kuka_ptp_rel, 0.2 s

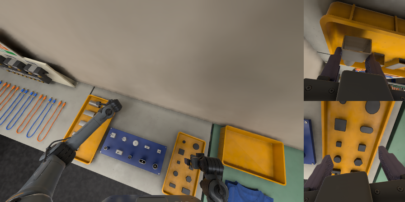R joints -54 0 -1 138 7 -84 -6, 140 -250 173, 0 0 -100, 0 -100 0, 94. L joints 23 29 -52 69 -5 -78 -58, 504 349 65, 21 57 -79, -95 30 -4, 49. Torso joints 634. Base. Head 0 69. Camera 216 0 941, 36 0 -93, 0 -100 0

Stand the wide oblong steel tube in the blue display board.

R: PTP_REL {A1 0.06, A2 -0.11, A3 0.13, A4 0.02, A5 -0.01, A6 -0.06, A7 -0.16}
L: PTP_REL {A1 -4.08, A2 4.18, A3 4.66, A4 11.46, A5 1.20, A6 -2.18, A7 2.99}
L: GRIP(39.6)
